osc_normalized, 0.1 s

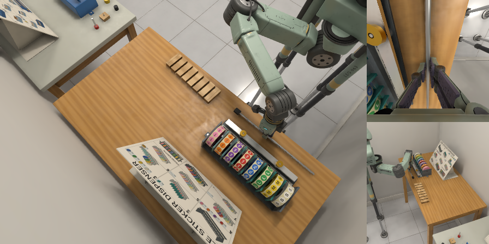R 573 55 24, 0 17 -98, -100 -1 0, 9. Base. Camera 979 15 904, -22 -26 -94, -70 72 -3

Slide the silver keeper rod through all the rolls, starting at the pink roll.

[0.000, 0.000, 0.025, 0.000, 0.000, 0.000, 1.00, 0.000, 0.000, 0.000]
